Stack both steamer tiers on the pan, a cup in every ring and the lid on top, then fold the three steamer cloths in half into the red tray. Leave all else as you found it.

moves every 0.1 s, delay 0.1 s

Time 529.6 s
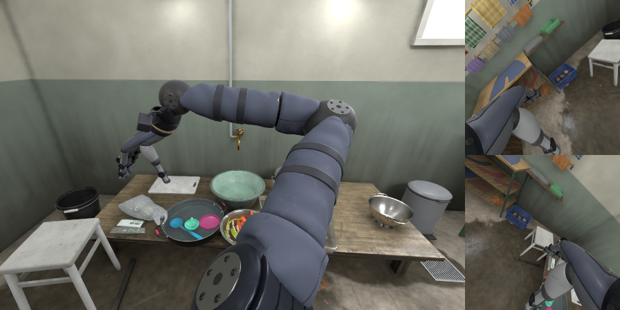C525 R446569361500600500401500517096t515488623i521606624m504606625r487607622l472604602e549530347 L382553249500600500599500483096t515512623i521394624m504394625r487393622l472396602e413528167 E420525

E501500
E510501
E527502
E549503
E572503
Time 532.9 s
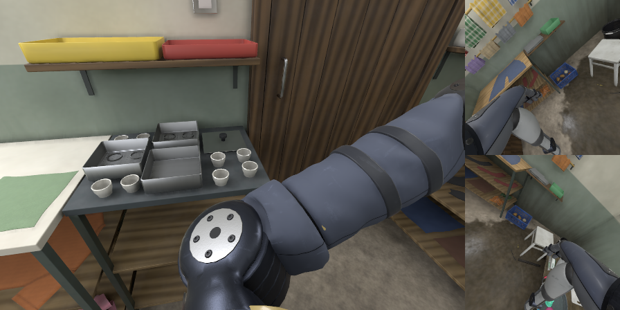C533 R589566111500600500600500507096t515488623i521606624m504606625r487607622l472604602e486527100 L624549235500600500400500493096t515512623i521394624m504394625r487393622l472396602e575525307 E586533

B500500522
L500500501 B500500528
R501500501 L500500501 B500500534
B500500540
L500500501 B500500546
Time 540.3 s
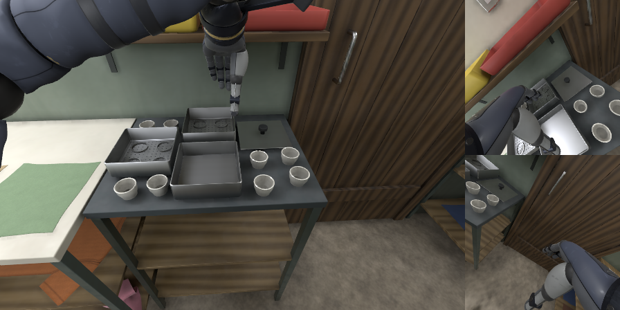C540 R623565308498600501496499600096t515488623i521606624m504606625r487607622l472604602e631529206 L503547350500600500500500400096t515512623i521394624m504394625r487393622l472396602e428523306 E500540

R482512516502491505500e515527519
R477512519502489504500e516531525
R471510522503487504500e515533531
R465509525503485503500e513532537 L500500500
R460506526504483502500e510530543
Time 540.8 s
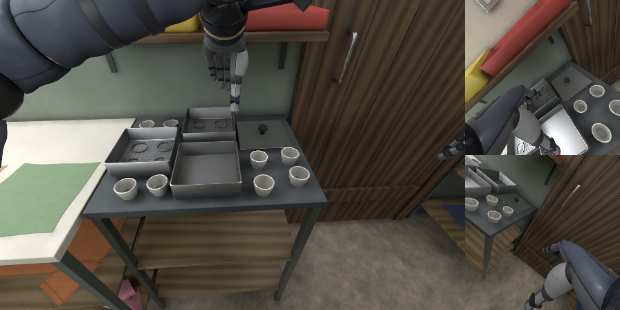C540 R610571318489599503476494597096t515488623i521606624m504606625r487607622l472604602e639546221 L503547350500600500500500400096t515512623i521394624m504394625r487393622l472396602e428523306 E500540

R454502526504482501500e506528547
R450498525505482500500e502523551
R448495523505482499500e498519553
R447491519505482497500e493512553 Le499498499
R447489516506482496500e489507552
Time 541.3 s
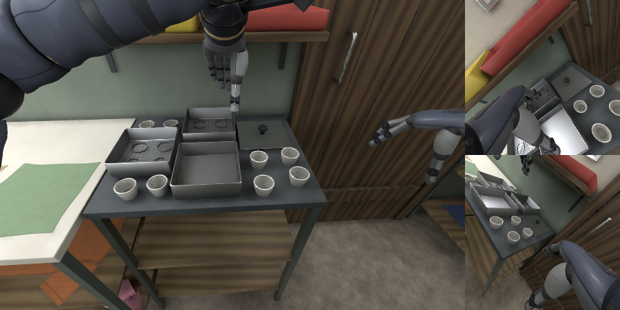C540 R583571332488599507444487582096t515488623i521606624m504606625r487607622l472604602e639559249 L503547350500600500500500400096t515512623i521394624m504394625r487393622l472396602e428523306 E500540

R448487513507483495500e487501548
R452487509506484494500e485496544
R457487505506486494500e484495538
R462489503506489495500e484495533
R468491501505491496500e486493525 Le500500500
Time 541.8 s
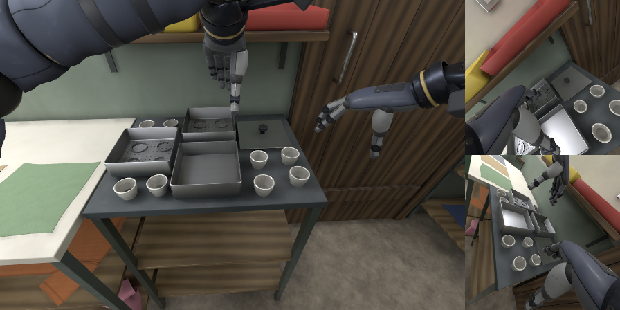C540 R557563338496599516421487560096t515488623i521606624m504606625r487607622l472604602e631557273 L503547350500600500500500400096t515512623i521394624m504394625r487393622l472396602e428522306 E500540

R476492500504493496500e489492518
R484494500502495497500
R492497500501497499500
hold
hold
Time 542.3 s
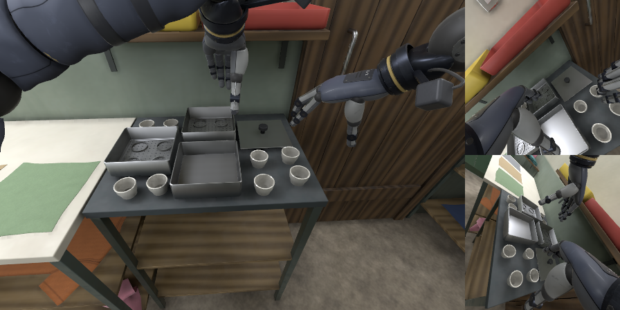C540 R548560338499598521415488551096t515488623i521606624m504606625r487607622l472604602e627554279 L503546350500600500500500400096t515512623i521394624m504394625r487393622l472396602e428522306 E500540

hold
hold
R494500501501499500500t500502500i500499500r500499500l500499500 L493500499501502500500t500498500i500501500m500501500r500501500l500501500
R489500502501498500500t500508502i500496501m500498500r500496500l500498501 L486500499501505500500t500493502i500504501m500502500r500504500l500502501
R483500504501497499500t500505501m500496500l500498501 L479500499502507500500t500495501m500504500l500502501
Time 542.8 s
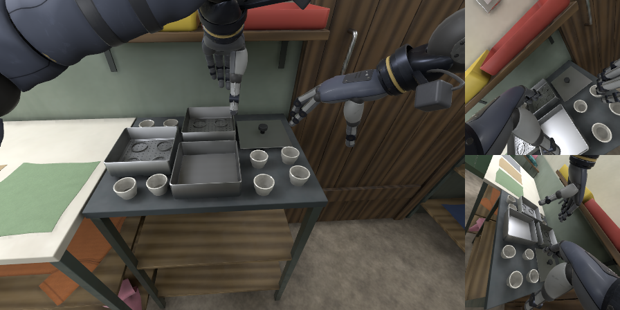C540 R546560339498598521414488550096t515489623i521605624m504606625r487606622l472603603e626554281 L501546350500600501498501400096t515511623i521395624m504394625r488394622l472397603e424523305 E500540

R478500506502496499500t500504501i500495501r500497500 L474501498502509500500t500496501i500505501m500504500r500503500
R473500507502495499500m500495500r500496500l500498501 L468501498503512501500m500505500r500504500l500502501
R470500507503494499500t500505501i500497501m500499500r500494500l500495503 L463502498503513501500t500494501i500504501m500501500r500506500l500505503
R467501508503494498500t500516502i500493501m500497500 L461502499503514501500t500497500i500502500m500503500r500503500l500499500
R465502509503494498500t500504500i500496500m500495500r500495500l500499501 L460503499503515501500t500496500i500504500m500505500r500505500l500505502
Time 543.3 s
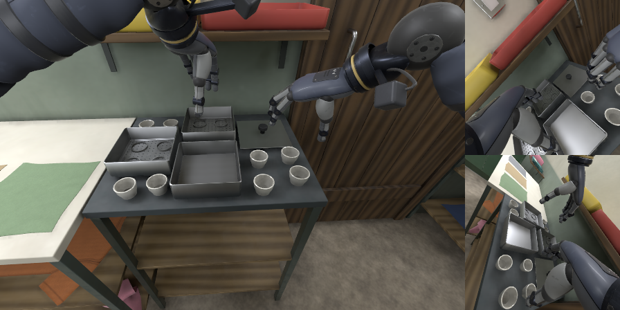C540 R533560342498597525410488542089t515496625i521599626m504601625r488598622l472600605e617553292 L485547349499600506477506403088t515504625i521402626m504399625r488401622l472400605e405530299 E500540

R465502510503494499500i500498499r500495500l501497501 L461503499504516502500t500498499r500505500l500503501e461516479
R466502510503493499500t500496498i500496499m500492500r500495500l501496502 L462504499504516502500t500497499i500503499m500505500l500507503
R467503509503493498500t500500499i500497499m500495500r500495500l500495502 L464504499504515502500t500496500i500503500m500505500r500505500l500504502
R468504510503494498500t500503500i500496500m500495500r500495500l500495502 L465506500503515502500t500495500i500504500m500505500r500505500l500505502
R468503511503494499500t500505500i500495500m500495500r500495500 L466506500503515502500t500494500i500505500m500505500r500505500
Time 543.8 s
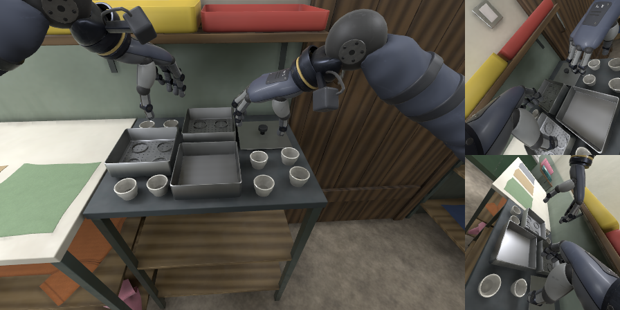C540 R512562349499595530405490528075t515501624i521591625m504592625r488590622l472592608e602553303 L462550349499599514447512416075t515498624i521408626m504408625r488409622l472409609e386541288 E500540

R468503511503494499500t500505500i500494500m500495500r500495500l500493501 L467506500504515503500i500508500m500505500r500505500l500505500
R468504510503494498500t500504500m500495500r500495500 L469506500504515503500t500495500i500504500m500505500r500505500l500503500
R468504510503494498500t500504500i500495500m500495500r500495500l500496500e473495512 L471507501503515503500t500495500i500505500m500505500r500505500l500503499
R469505511503494499500t500504500i500495500m500495500r500495500l500497500 L472509501503515503500t500495500i500505500m500505500r500505500l500503500
R470506512503494499500t500508500i500495500m500495500r500495500l500495500 L474511502504516503500t500495500m500505500r500505500l500505500
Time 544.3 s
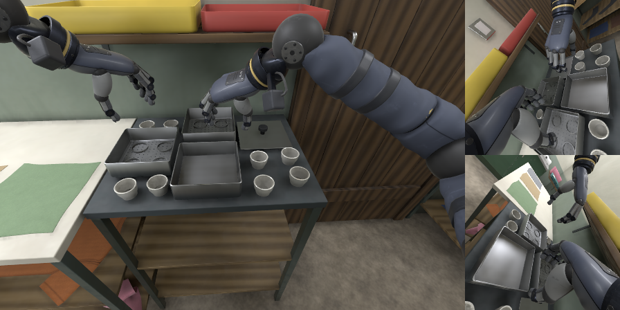C540 R496564354498594534402492518062t515507624i521584625m504585625r488583622l473585609e587551310 L446553350499598521426513434061t515491624i521415625m504414625r488416622l473415609e377549277 E500540

R470508511503495498500t500504500i500495500m500495500r500496500 L475514502504515504500t500496500i500505500m500505500r500505500
R470510511503495498500t500504500i500495500m500495500r500495500l500496500 L475516502504515504500t500496500i500505500m500505500r500505500l500505500
R471511512502495499500t500504500i500495500m500495500l500497500 L476518503505515505500t500496500i500505500m500505500r500504500e492507486
R472513512502495499500t500504500i500495500m500495500r500495500l500496500 L477521504505514505500t500496500i500505500m500505500r500505500l500504500
R473514512502495498500t500504500m500495500 L479523504505514505500t500496500i500504500m500505500
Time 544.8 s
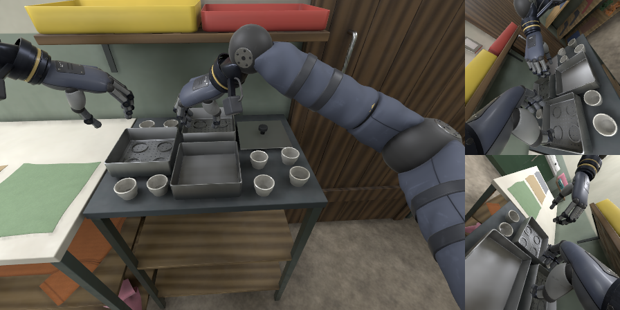C540 R479569361498593538400495507048t515514625i521576625m504578625r488577622l473579609e571553315 L433562352499595530410511459047t515485624i521423625m504422625r488423622l473422609e372554270 E500540

R474514512502495498500t500504500i500496500m500495500r500496500l500497500 L481524504504514506500t500496500i500505500m500505500r500504500l500503500
R476514511503495498500t500505500i500498500r500498500l500498500 L483523504504512506500t500496500
R479513510503496499500t500505500i500497500m500497500r500498500l500497500 L485522504504511505500t500496500i500503500m500503500r500503500l500503500
R482511508502497499500m500499500l500498500 L488519503504510504500t500498500m500501500
R484510507501497499500t500510498i500494499m500497499r500498500l500498500 L490517503503509504500t500491498i500506499m500503499l500502500
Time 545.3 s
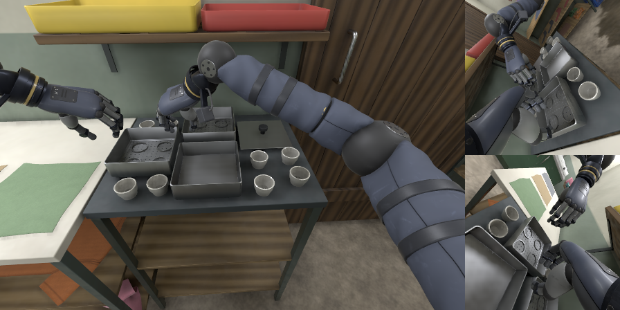C540 R466577367498591541400498498036t515521625i521571625m504571625r488572622l472574609e557555316 L423574354498593538402505482036t515479624i521429625m504428625r488428622l473426609e371558267 E500540

R487509506501497499500t500502500i500499500m500499500 L492514503502507503500t500498500i500502500m500501500
R490507505t500505499i500498500m500498500e487498500 L495511502502505502500t500493499i500504499m500502500r500501500
R493505504501499500500t500497501i500502501m500500501e492496500 L496509501502504502500t499502501i500498500
R495502503501499500500e496497499 L497506501501503502500
R497501501e497497500
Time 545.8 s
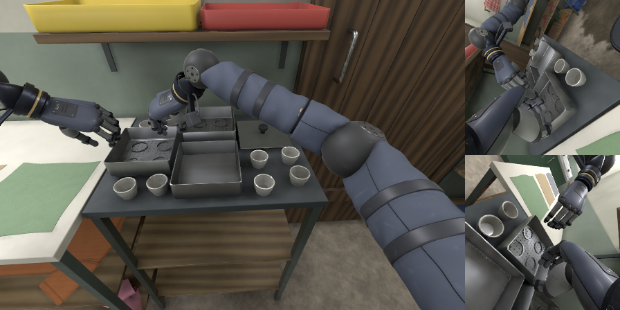C540 R460581371497591542400500494030t515525624i521569626m504570626r488571622l472573609e551555315 L419581356498591542400500494029t515475624i521431625m504430625r488430622l473427609e371560267 E500540

Rt500499500
hold
hold
hold
R500504502 L500505502
R500510505t500501500i500499500r500499500l500499500e499501500 L500510504i500499500l500501500
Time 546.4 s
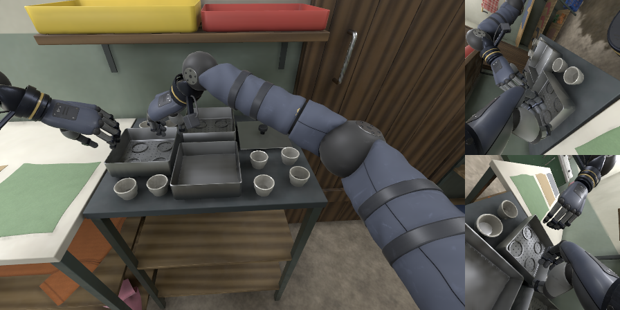C540 R459581371497591542400500494031t515524624i521570626m504570626r488571622l472573609e551555315 L419582356497591542400500494031t515476624i521430625m504431625r488430622l473427609e371560267 E500540

R500515507e499499500 L500514506i500500501
R500516508m500499500l500499500e499498500 L500516507i500499500r500501500
R500516508e498497500 L500517507t501495499i500502500m500501500l500501500
R500516507i500499500l500499500e497500500 L500516506t500499500i500501500m500499500
R501514507e497502500 L500515505t500496499i500503500m500501500
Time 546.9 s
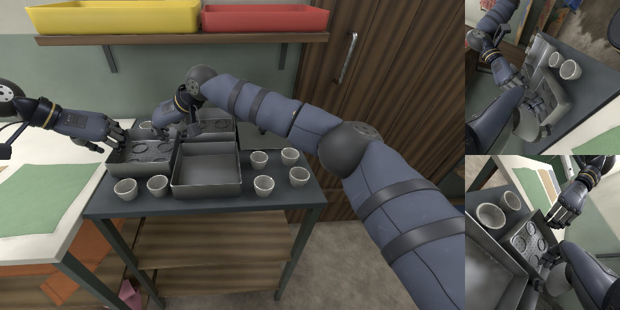C540 R459591375497591542400500494030t515524624i521569626m504569626r488570622l472572609e550555315 L419591359497591542400500494028t515474624i521431625m504431625r488430622l472428609e372563269 E500540

R501511506 L500512505t501493498i500505499m500502499
R500508504 L500507504t500501500i500501500m500501500
R500506502 L501505502t500503501i500499500
R500502501
hold
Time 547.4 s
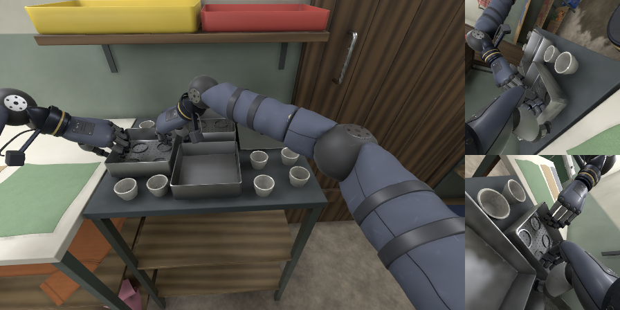C540 R459595377497591542400500494029t515524624i521568626m504569626r488570622l472571609e548556315 L419595361497591542400500494026t515474624i521433625m504432625r488431622l472429609e372564270 E500540

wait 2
L500500500
Rt500505500i500494500m500494500r500495500l500495500 Lt500495500i500504500m500504500r500505500l500505500
hold
Ri500494500m500494500r500495500l500495500 Lt500495500i500504500m500505500r500505500l500505500
Rt500504500i500493499m500494499r500495500l500495500 Lt500496500i500504500m500505500r500505500l500505500
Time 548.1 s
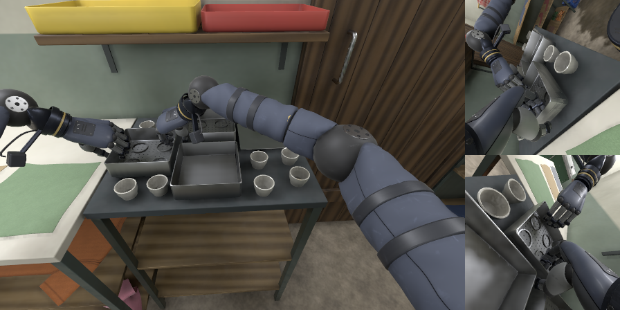C540 R459595377497591542400500494019t515529624i521562626m504563626r488565622l472566609e548556315 L419595361497591542400500494020t515470624i521436625m504435625r488435622l472433609e372564270 E500540

Rt500504500i500494500m500494500r500495500l500495500 Lt500496500i500504500r500505500l500505500
Ri500494500m500494500r500495500l500494500 Lt500496500i500504500m500505500r500505500l500505500
Rt500504500i500495500m500495500r500495500l501494500 Lt500496500i500505500m500505500r500505500l500505500
Rt499504500i500494500m500494500r500495500l501494500 Lt500496500i500504500m500505500r500505500l500505500
Rt499504500i500495500m500494500r500495500l500494500 Lt500496500i500505500m500505500r500505500l500505500
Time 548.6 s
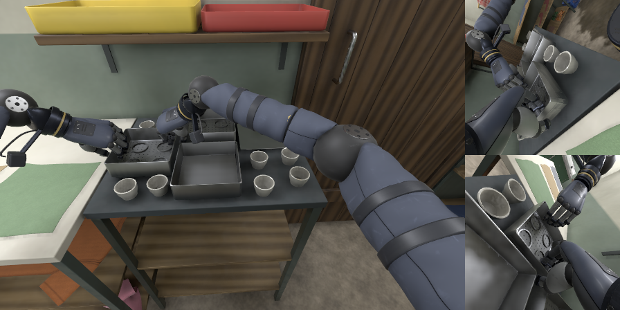C540 R459595377497591542400500494005t515535624i521554626m504554626r488557622l473557609e548556315 L419595361497591542400500494006t515464624i521443625m504443625r488444622l472442609e372564270 E500540

Rt500505500i500499500r500495500l500495500 Lt500496500i500505500m500505500r500505500l500506500
Rt500505500i500500499m500500499r500495500 Lt500496500i500505500m500505500r500505500
Rt500503500i500501499 Lt500495500i500505500m499500500r500500499
Rt501512495i500490496m500494497r500494500l500496500 Lt500494498i500503499m500502499r500502499l501503500
Rt503524489i499483493m500491496r500496498l500496500 Lt502481492i499509496m500505497r500503498
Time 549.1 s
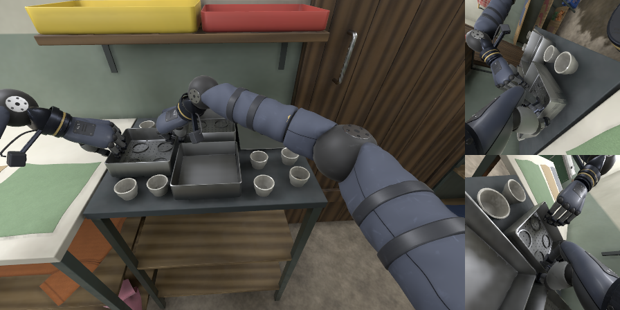C540 R459595377497591542400500494000t515538625i521552626m504553625r487552622l472552609e548556315 L419595361497591542400500494000t515461625i521446626m504446626r488446622l472447609e372564270 E500540

Rt504533483i498479490m501489495r501494497 Lt504471485i499515492m501509495
Ri498481491m501492496r501494497 Lt504469483i499518491m501510494r501505498
Rt505533483r501496498 Lt504470484m501511494l500502500
Rm500492496 Lm500511495
Rr501495498
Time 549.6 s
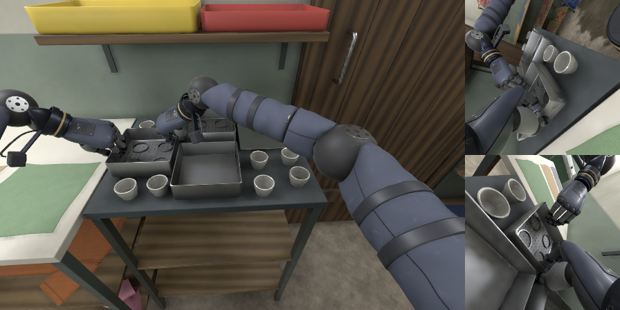C540 R459595377497591542400500494000t515538624i522550626m505551625r488551622l472549609e548556315 L419596361498591542400500494000t515459624i517447625m504446625r488446622l473450610e372564270 E500540

Li502518492
hold
R500498500 L500497500
R500496500 L500495500
R501491500 L499491500
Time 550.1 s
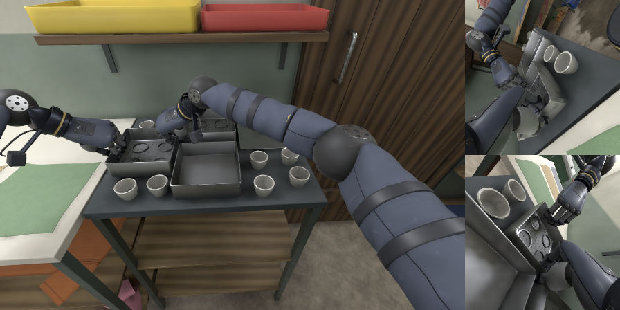C540 R459595377497591542400500494000t515539624i522550626m505551625r488551622l472549609e548556315 L419595362498591542400500494000t516459624i526448625m503447625r488446622l473451609e372564270 E500540

R501487499 L500487499
R501484500 L500484498
R501481500 L500482499
R501480499 L500481499
R501480499t504531484m500491496r501494497e499484499 L500480499
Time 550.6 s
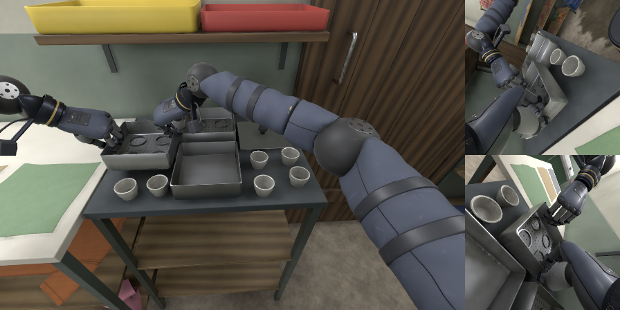C540 R459587377497591542400500494000t515539624i522550626m505551625r488551622l472549609e548552315 L419587361498591542400500494000t516459624i526448625m503447625r488446622l473451609e373562271 E500540

R501481499e500482498 L500481498i494518491
R501483497e501484498 L500483496
R501486497e500490499 L500486496e499493498
R501488497 L500488497i499518492m502512494
R501490497 L500490497
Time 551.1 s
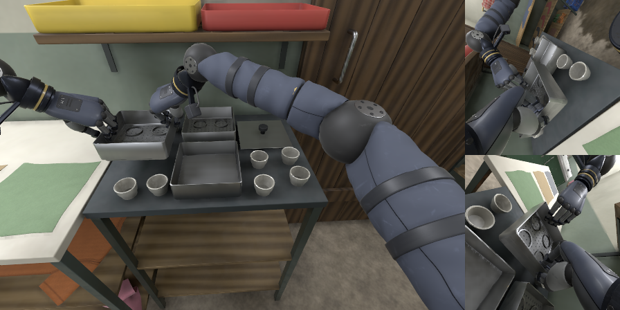C540 R459577376497591542400500494000t516538624i522550626m503551625r488551622l472549609e548544314 L419578360498591542400500494000t515459624i520447625m502447626r488446622l473451609e373558272 E500540

R501492498 L500493497
R501495498 L500495498
hold
L500498499
hold
L500499499
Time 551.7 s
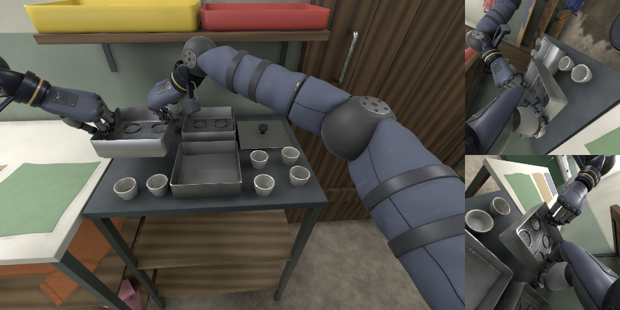C540 R459576375497591542400500494000t516538624i522550626m503551625r488551622l472549609e548543314 L419576360498591542400500495000t515459624i521447625m502447625r488446622l473451609e373558271 E500540

R503499499 L502499498
R506498497 L505498496i498518491m503513493
R511498494t503531485m501490495r501494497 L510498494
R515497493 L514497492
R519497491 L518497490
R523497489 L521497489
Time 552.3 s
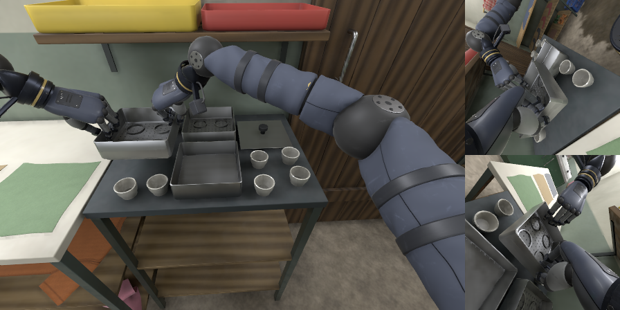C540 R464575373497590542400500494000t515538624i522550626m502550625r488550622l472549609e557543314 L424575357498591542400500494000t516459624i523448625m502447625r488447622l473451609e373558271 E500540

R526497489 L524497488
R528497489e532495497 L527497488
R530498489 L528497488
R530499490t502532484m503490494 L529498489
R531500491 L529500490t503470484i497519490m503513492
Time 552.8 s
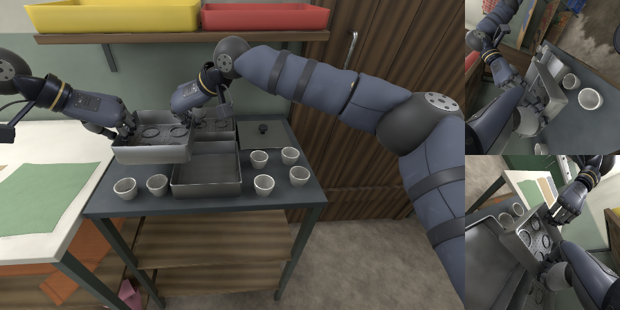C540 R478574366497590543400500494000t515538624i522550626m502550625r488550622l472549609e574542313 L438575351497591542400500494000t516459624i523448625m502447625r488447622l473451609e374557273 E500540

R531500492 L529500491
R530501492 L529500491e505497509
R530501492 L528500491i499517492m504514492e506495509
R528501493 L526501492
R526502494 L524501493m503513493
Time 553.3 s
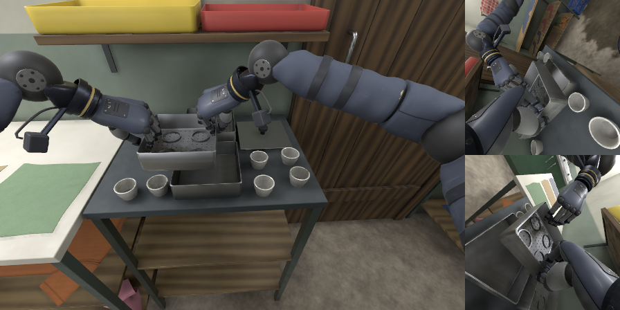C540 R494575362497590543400500494000t516538624i522550626m504550625r488550622l472549609e589544308 L454575346497591542400500494000t515460624i520448625m503447625r488447622l473451609e377557278 E500540

R523502495 L521501494t503470485m501510495
R520502495e517500492 L518502495
R515504496e512500494 L514504495
R511506497e510502495 L510506496
R507507498 L506507497m499509495
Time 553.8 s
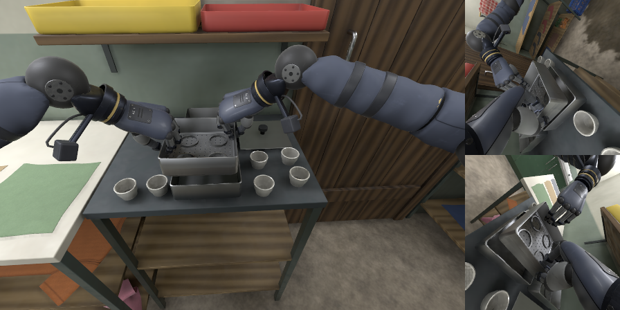C540 R504577359497590542400500494000t516538624i522550626m504550625r488550622l472549609e598545305 L464577344497591542400500494000t515459624i520448625m506447625r488446622l473451609e380557282 E500540

R505506498 L504506498
R503504499 L502504499
L501501499
R501500500
hold
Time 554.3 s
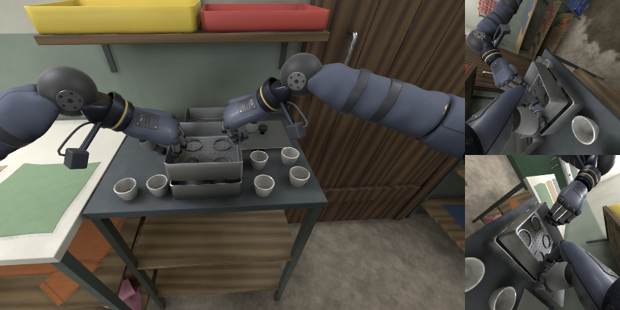C540 R506579359497591542400500494000t516538624i522550626m504550625r488550622l472549609e599546304 L466580343497591542400500494000t515459624i519448625m505447625r488446622l473451609e380558283 E500540

Ri497480490r501493496
R501500500500500500500 L500500499
R500502501500499500500 L500502499500499500500
R500504501i498481491 L499504499
R500504500 L499505500
R500504500 L499505499t505470486m500510495
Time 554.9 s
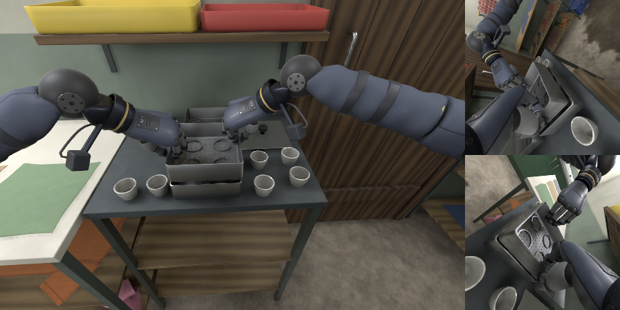C540 R506581359497591542400500493000t515538624i521550626m504550625r487550621l472549609e599547304 L466581343497591542400500494000t515459624i519448625m505447625r488446622l473451609e380558282 E500540

R501504500 L500504499
R501503499 L500503499
hold
R501500500
hold
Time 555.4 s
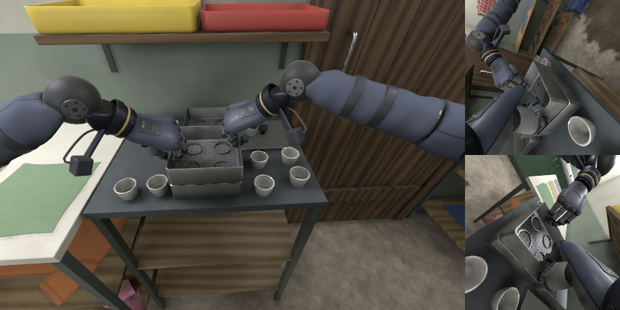C540 R506583359497591542400500493000t515538624i522550626m504550625r487550621l472549609e599548304 L466583343497591542400500494000t515459624i519447625m506447625r488446622l473451609e380559282 E500540

hold
R501500500 L500500500
R501501500 L500501500
R501501500t501531484 L500502499
R501501500
R501501500
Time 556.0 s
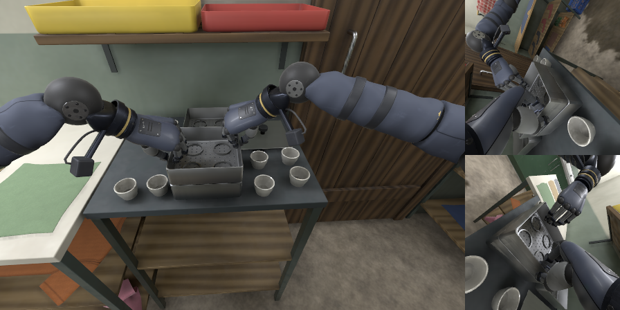C540 R506583359497591542400500493000t515538624i522550626m504550625r487550621l472549609e599549305 L466584343497591542400500494000t515459624i519447625m506447625r488446622l473451609e379559282 E500540

L500500500
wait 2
Rt500517494i498490496m500494497r501497498 Lt502484493i500509496m499505497r500502499
Rt500499500i500499500m500499500r500499500 Lt501500500i500501500m500501500r500501500
Rt500498500i500501500m500501500r500501500l500502500 Lt500502500i500498500m500499500r500498500l500498500
Rt500497500i501503500m500503500r500503500l500503500 Lt500503500i500497500m501497500r500497500l500497500
Rt500497500i500504500m500504500r500504500l500505500 Lt500503500i500496500m501496500r500496500l500495500
R501501500t500493500i500511501m500510500r500508499l500511500 Lt500507500i500491500m500492500r500492500l500488500
